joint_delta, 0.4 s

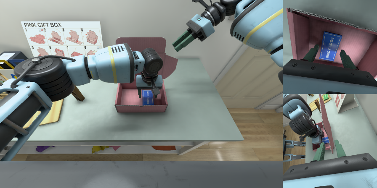R joints 116 31 -69 59 121 -89 -56, 626 -150 1048, -10 70 -70, 99 2 -12, 32. L joints 112 4 -94 76 85 -84 72, 522 -35 840, 0 0 -100, 0 100 0, 70. Torso joints 390. Base. Head 0 53. Camera 195 0 1285, 60 0 -80, 0 -100 0

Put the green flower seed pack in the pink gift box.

R499499499499499501500500 L567561533584543444471504 T501 B500500500
